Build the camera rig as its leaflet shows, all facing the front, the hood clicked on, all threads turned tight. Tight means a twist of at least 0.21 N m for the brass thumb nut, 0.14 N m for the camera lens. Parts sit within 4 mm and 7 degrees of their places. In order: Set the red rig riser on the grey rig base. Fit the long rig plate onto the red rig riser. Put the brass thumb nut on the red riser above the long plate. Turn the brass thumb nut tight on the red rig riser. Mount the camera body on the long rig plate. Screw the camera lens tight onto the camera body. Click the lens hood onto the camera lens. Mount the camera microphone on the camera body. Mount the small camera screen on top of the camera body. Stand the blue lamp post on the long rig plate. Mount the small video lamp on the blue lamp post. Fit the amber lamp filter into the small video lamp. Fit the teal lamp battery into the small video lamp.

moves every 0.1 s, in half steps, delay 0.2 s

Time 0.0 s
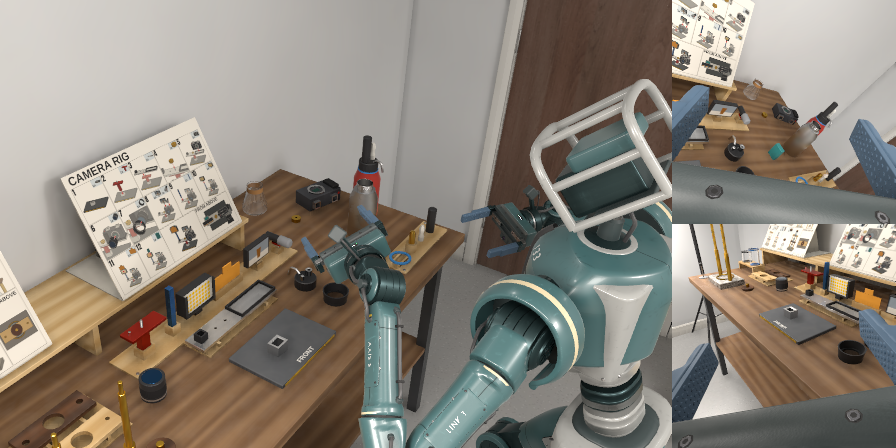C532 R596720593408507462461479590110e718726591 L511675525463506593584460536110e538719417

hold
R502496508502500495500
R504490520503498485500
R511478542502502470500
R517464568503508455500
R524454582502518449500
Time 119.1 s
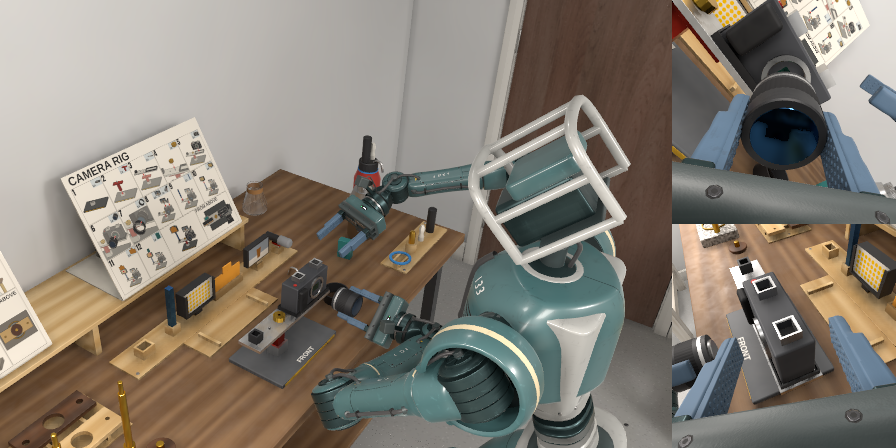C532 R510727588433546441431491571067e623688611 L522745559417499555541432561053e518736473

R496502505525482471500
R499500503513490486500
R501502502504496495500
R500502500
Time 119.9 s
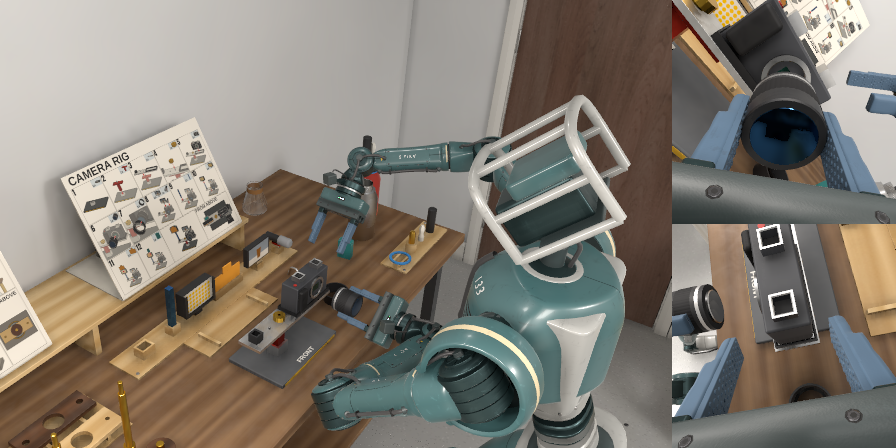C532 R509729589463574443416499554067e601677606 L522745559417499555541432561053e518736473

R490510485
R482520476501500502500
R478530469
R481534469
R483532473
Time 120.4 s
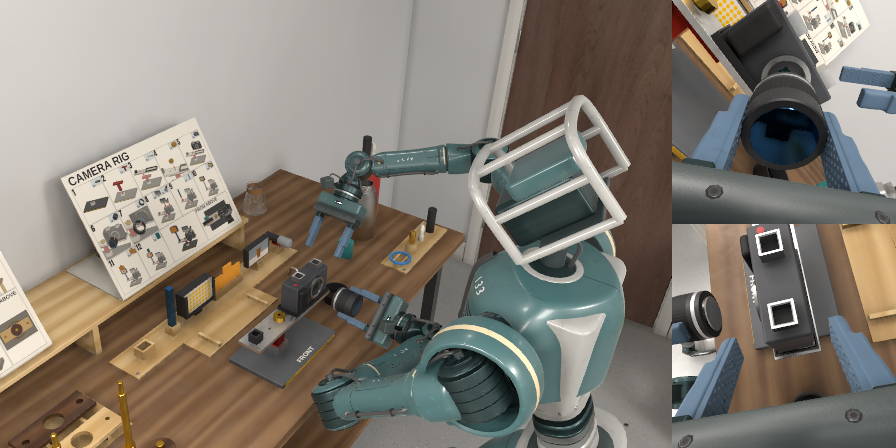C532 R506731586463574444416499554067e600678606 L522745559417499555541432561053e518736473

R488522482
R494512489
R498504496
hold
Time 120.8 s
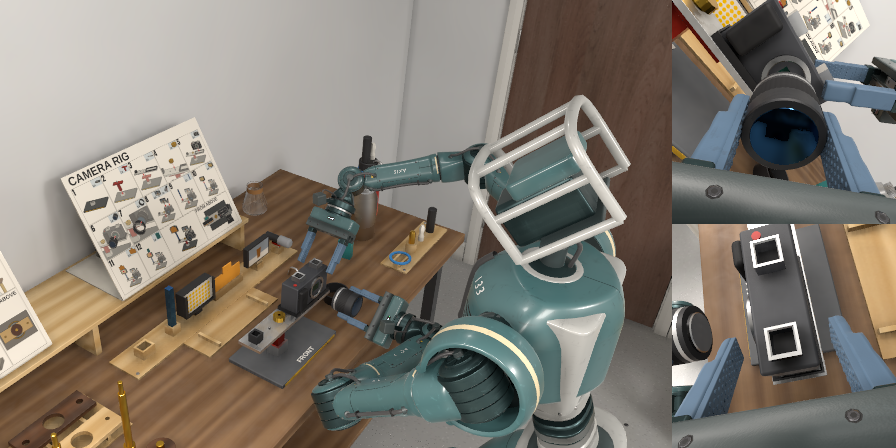C532 R503738580463574444416498554067e596681605 L522745559417499555541432561053e518736473

hold
R500500500500500500460
R500500500500500500460
R500500500500500500463
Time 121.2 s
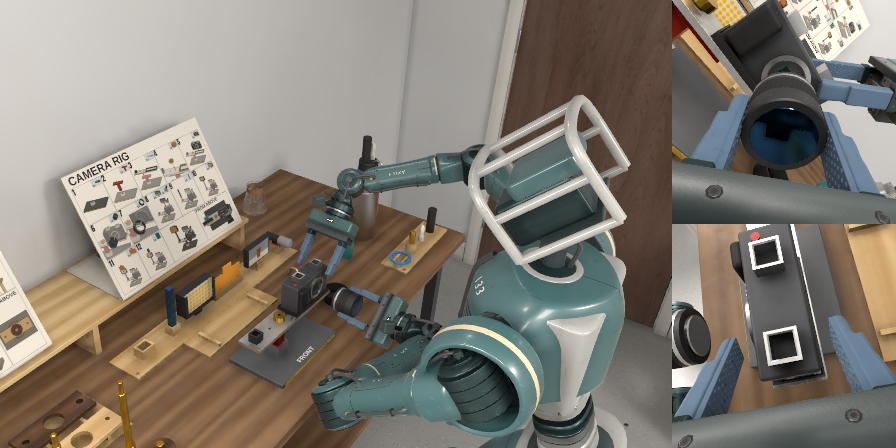C532 R502738580462574444416498554067e595681604 L522745559417499555541432561053e518736473

hold
hold
hold
hold
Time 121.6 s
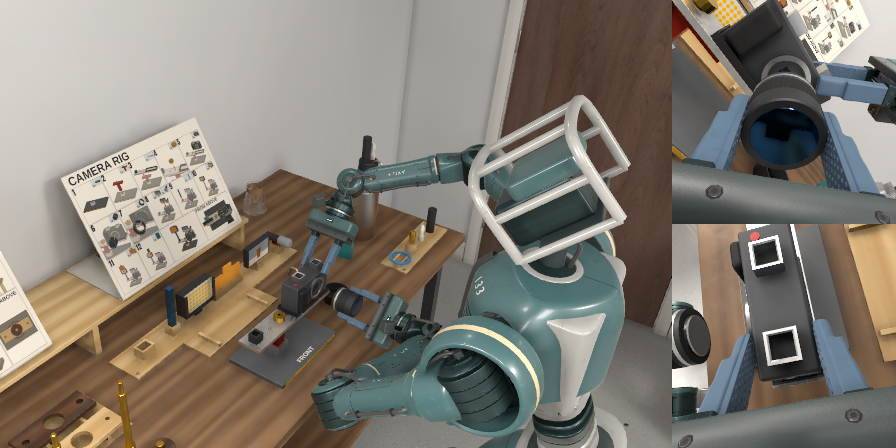C532 R502738580462574444416498554044e595681604 L522745559417499555541432561053e518736473

hold
L496500505
L490498507500498500500
L483498514500496500500
L475498521501496502500
L468498524501496502500
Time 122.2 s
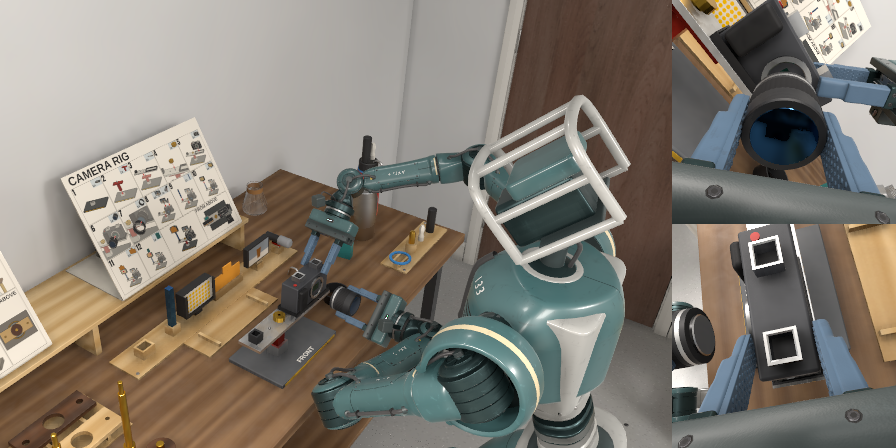C532 R502738580462574444416498554044e595681604 L520745560416499554540432562053e518735473

L467498523
L469498519
L476500515
L482500510
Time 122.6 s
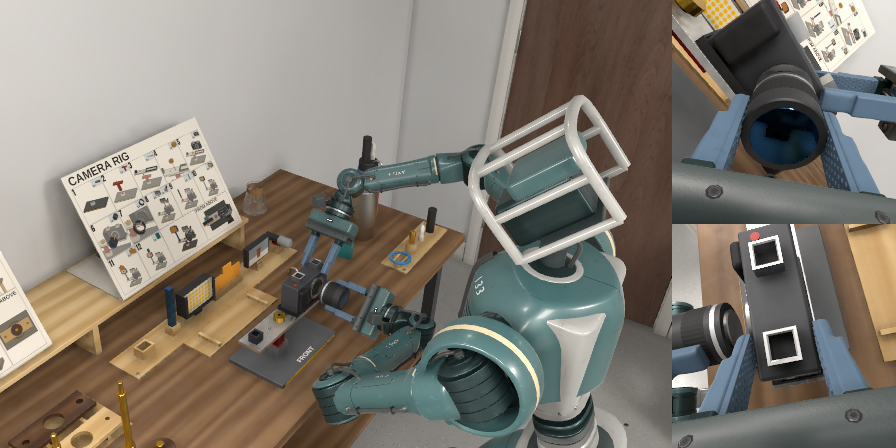C532 R502738580462574444416498554044e595681604 L514745565415499552539432562053e518734475

L489500506
L493498504
L495500503
hold
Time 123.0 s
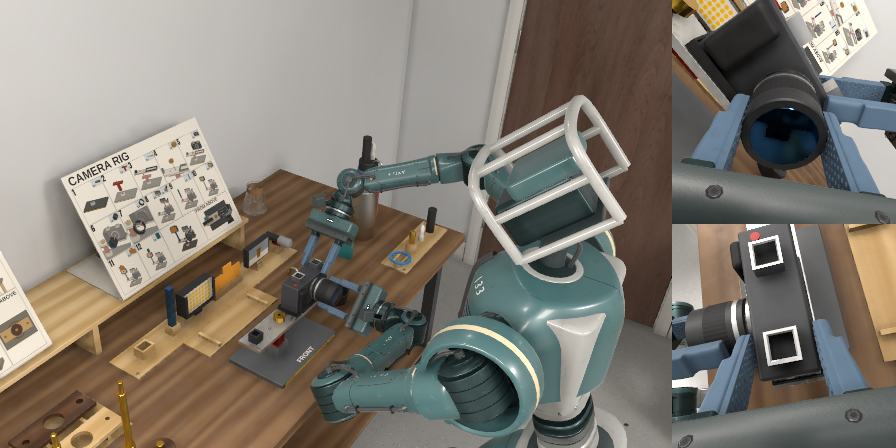C532 R502738580463574444416498554044e595681604 L510745567415499552539432562053e517733476

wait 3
L496500502
hold
hold
L496500502461498524507
L496500502421498547500e483460523
L496500502405498556500
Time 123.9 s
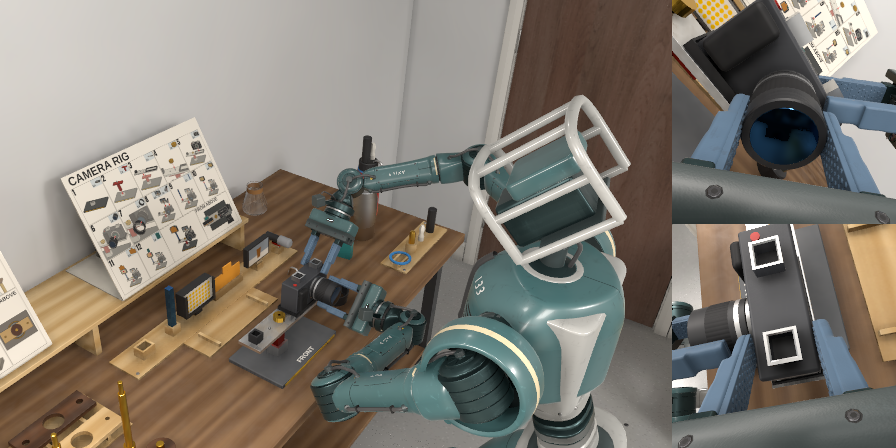C532 R502738580462574444416498554044e595681604 L510745568415499553540432562053e517733476

L498500501405498556500
L497500499403500557500
L498500501403500557500e488448529
Re497496499 L498500501403498557500
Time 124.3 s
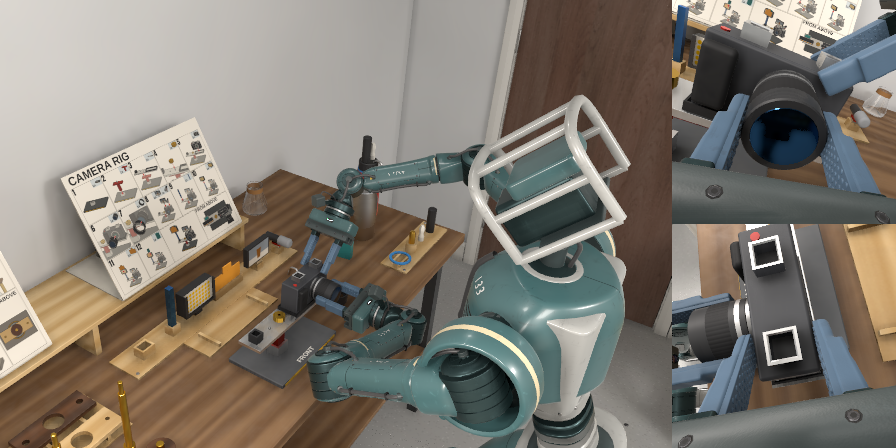C532 R502738580462574444416498554044e595681604 L510745568415498552552499585053e514725481

L498500501407498555500
L498500501424500544500
L498500501443500533500
L498500501466498521500
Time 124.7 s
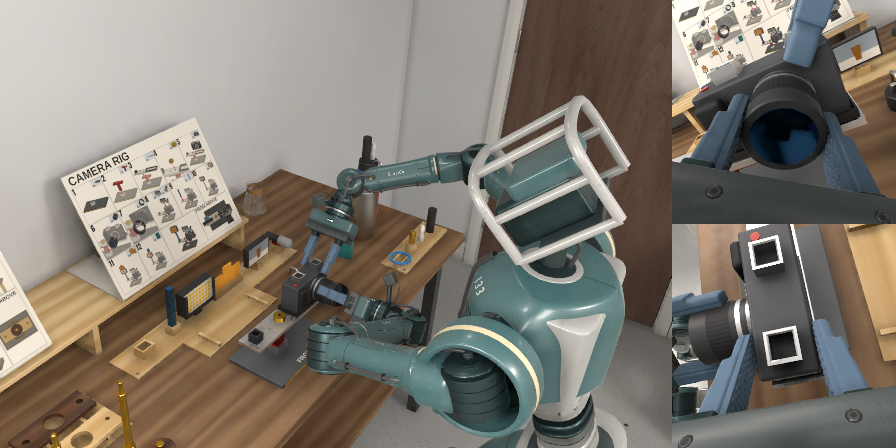C532 R502738580462574444416498554044e595681604 L510745568415498552536572560053e513714487

L498500501485500510507
hold
L497500499496500502500
hold
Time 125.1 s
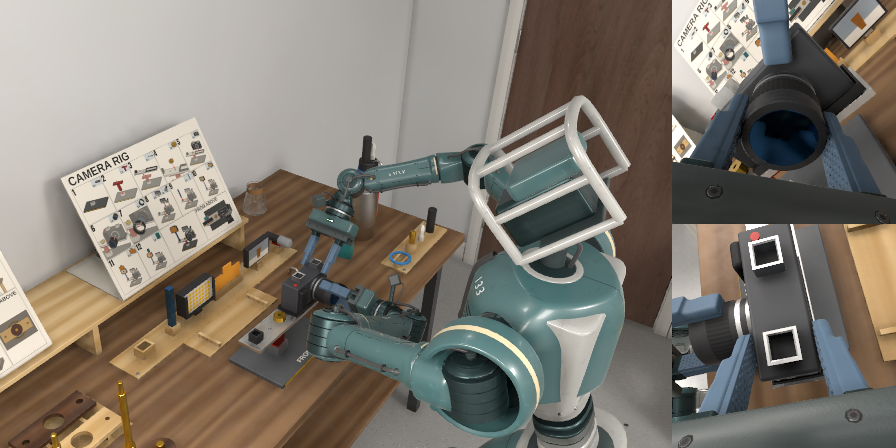C532 R502738580462574444416498554044e595681604 L510745568415499552523589540054e513710489

hold
R500500500500498500521 L498500501498498501516
hold
R500500500
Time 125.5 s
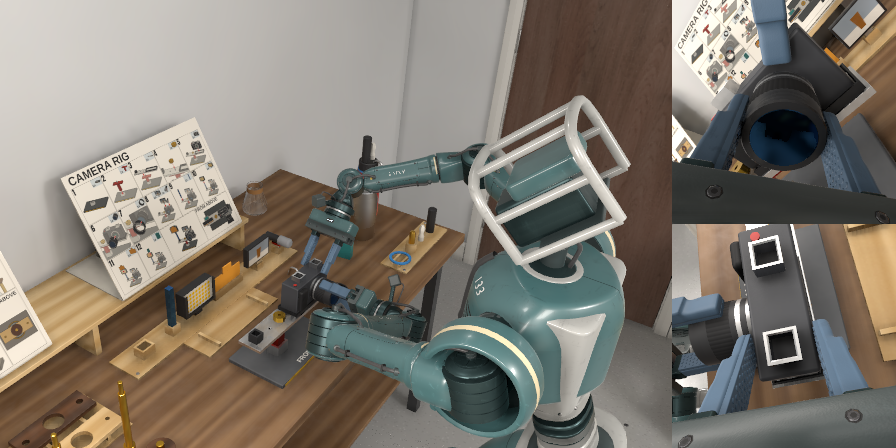C532 R502738580462574444416498554044e595681604 L510745568415499552522590539058e513710489

L502500499
hold
hold
R502498504 L504500498
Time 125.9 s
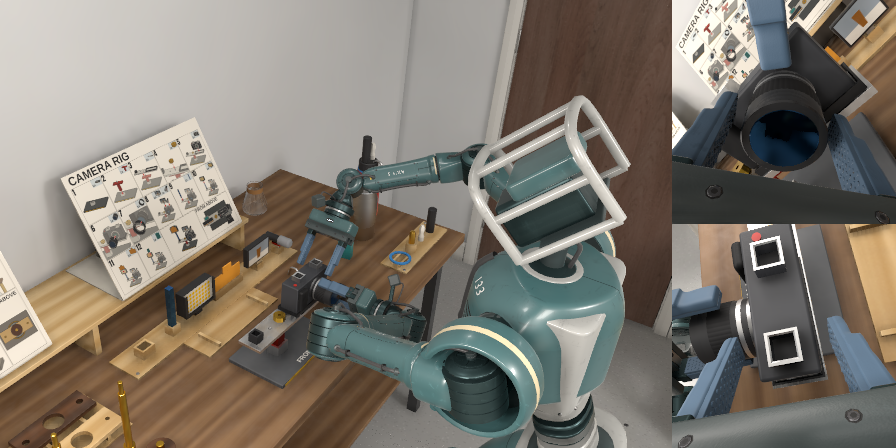C532 R502738580463574443415498553065e595681604 L510745568414499552522590538070e513710489

R504492507 L509500495
R510480515 L520500487
R518468524 L533500477501502497500
R533466536505502502532 L538496466501506490500
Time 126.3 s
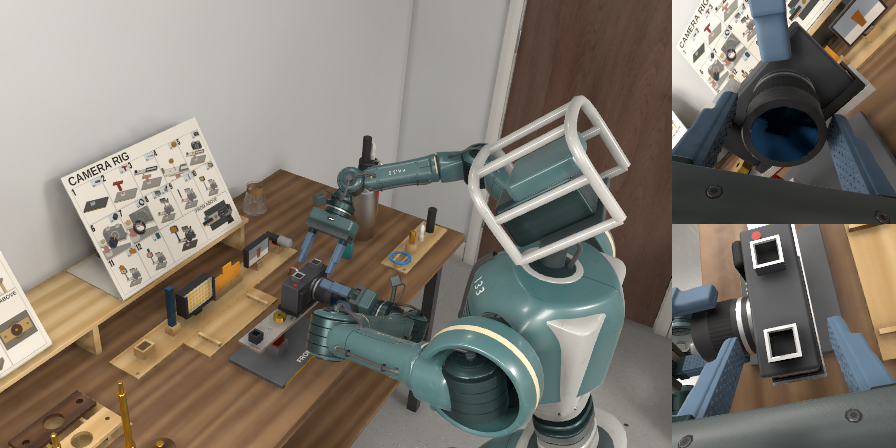C532 R503737581463574443415498553065e596680604 L511745567414499552522590538070e513710489

R551472547513502502500 L528488451501512481500
R567488552523508501500e576464518 L504476436504518470500
R575512555538516500500e585454513 L477466428506520456500
R569530551547526495500e576456506 L456456419505512450500
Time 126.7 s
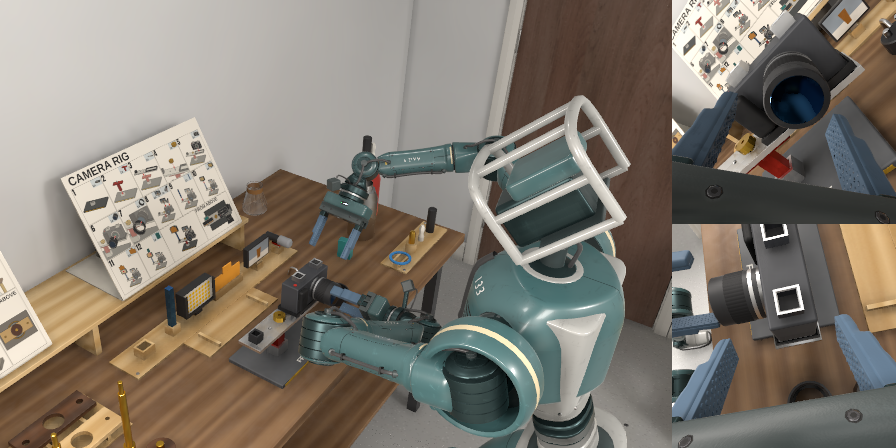C532 R512731589461577449416494555080e604677607 L517743558419507558533587537070e510710486

R551542547552538490500e546470500 L443452417504502448500
R526548540545548487500e505486497 L436452416504492448500
R501550531533556482500e463502495 L435450417502484449500
R484554525520564473500e422518490 L439448417501478447500
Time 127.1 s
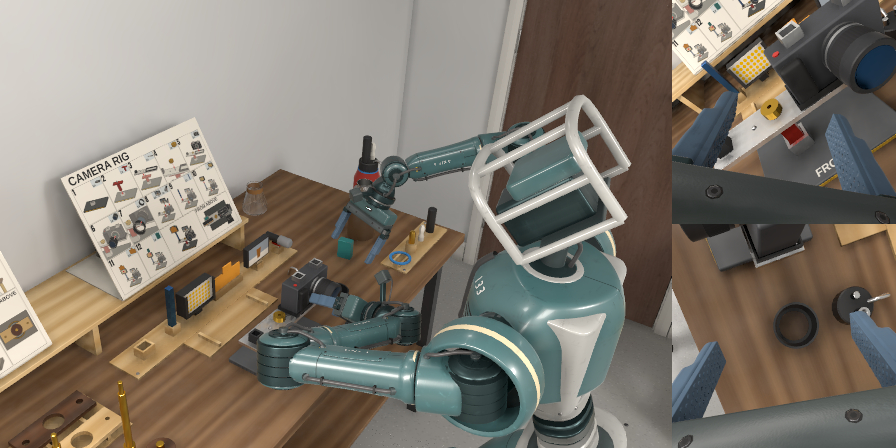C532 R525738600458590487430477567097e619668609 L507734541430534563565567536070e493700461

R471562518505572468500e395522479 L443448415503476446500
R469562510493572465500 L448446412505476447500
R470554503482566467500 L453446409506476449500
R476540497477552474500 L463448411506476451500
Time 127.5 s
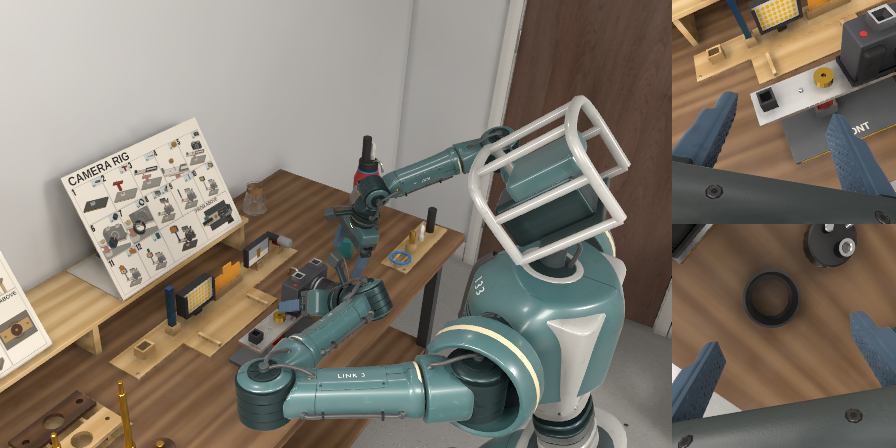C532 R522749604476596511459479589097e605671607 L496724525438556555578541547070e488690432

R484526495482534483500 L473450417508476457500
R492514498488518491500 L482460433508480468500
L489474454505486479500
L494486476502492487500
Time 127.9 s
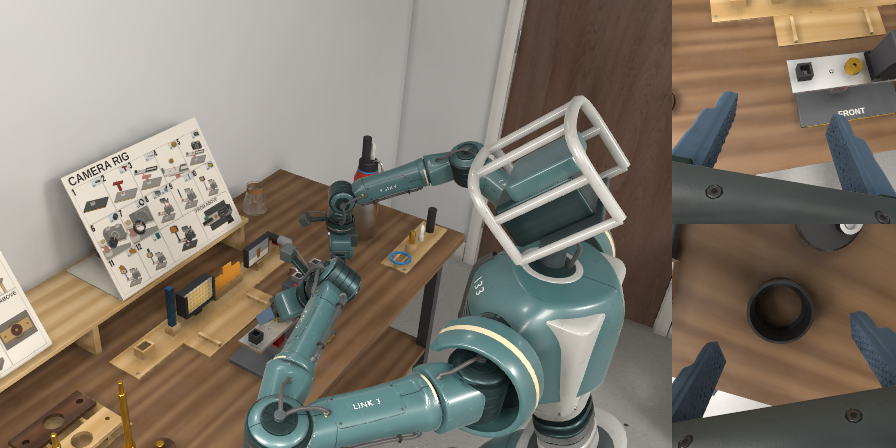C532 R517758604499600501495499600097e588678600 L487711504453574549577507564070e494684407

R500500500 L497494490
L499500498500498500500
L500502500
hold
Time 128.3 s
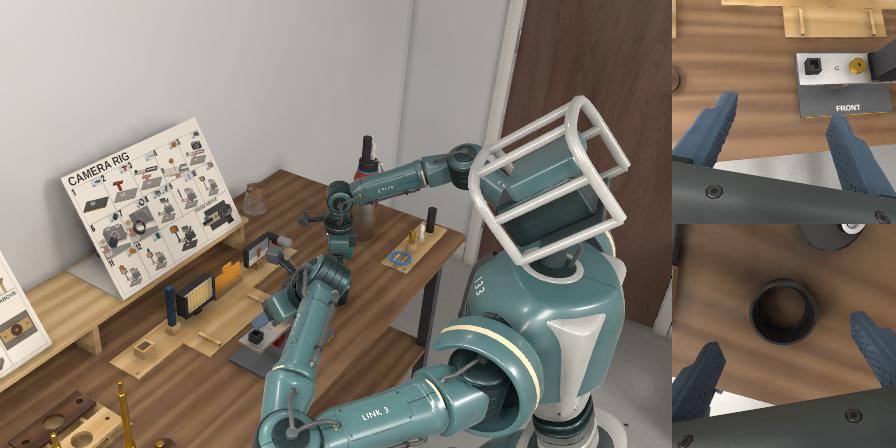C532 R516758604500600500497500600097e587679600 L485708500457576548574499567070e497683400

hold
R500506500
R502516499
R504530498
R504542498
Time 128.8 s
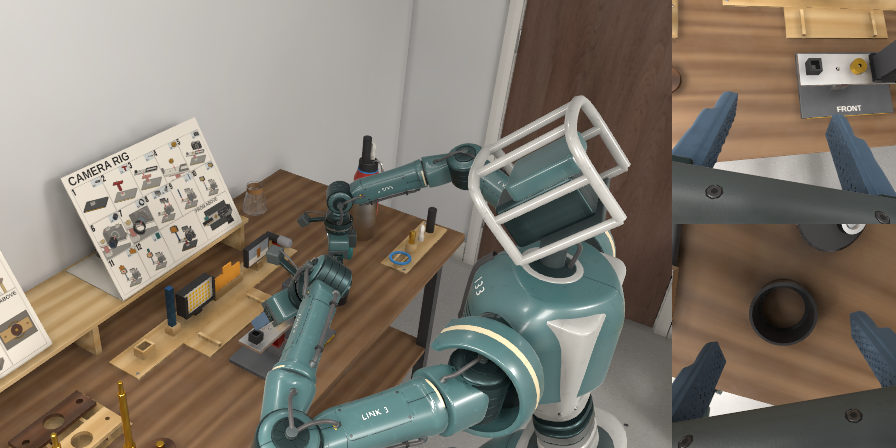C532 R516758604500600500497500600097e587679600 L485709499456576548574500568070e497683401

R504552498
R502554499
R500548500
R499538498
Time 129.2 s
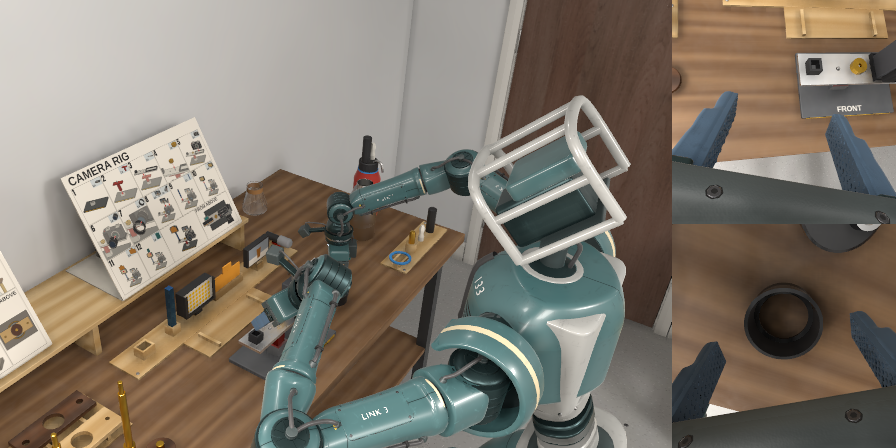C532 R517766604500600500497500600097e586684600 L485709499456576548574500568070e497683401

R500524500
R500512500
R500506500
R500502500
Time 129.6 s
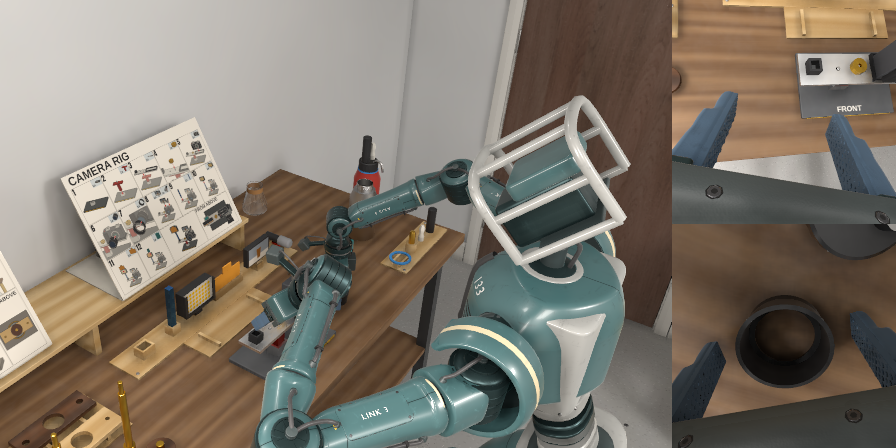C532 R517776604500600500496500600097e584688599 L485709500456576548574500568070e497683401

hold
R500498500500500500460
R500500500500500500460
R500500500500500500460
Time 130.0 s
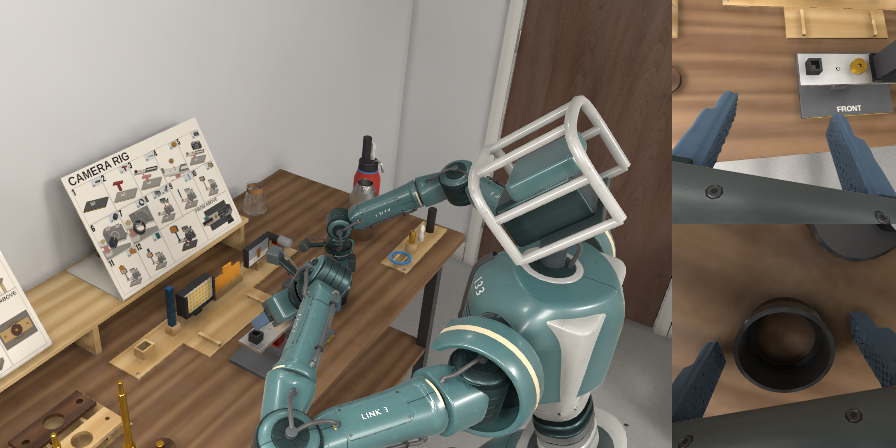C532 R517776604500600500496500600097e584689598 L485709500456576548574500568070e497683401

R500500500500500500463
hold
hold
hold
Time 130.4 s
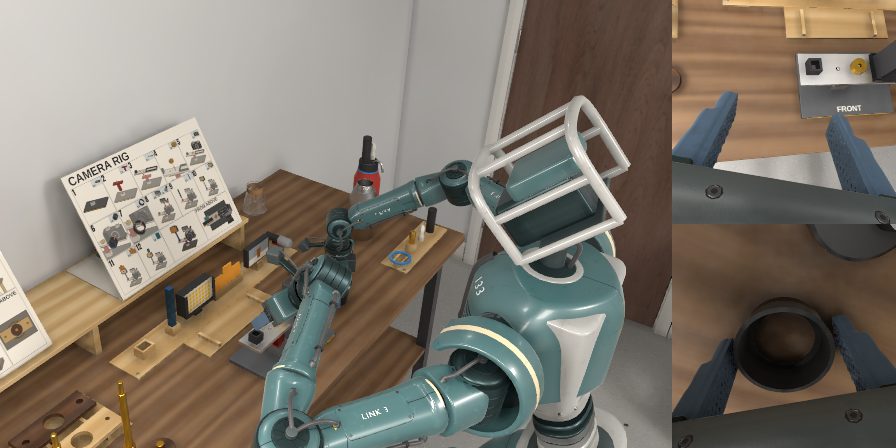C532 R517776604500600500496500600068e584689598 L485709500456576548574500568070e497683401

hold
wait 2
R500494500 L493506513507502505500
R502486499 L487514526517502511500
R504472495496506497500 L478524544533502519500
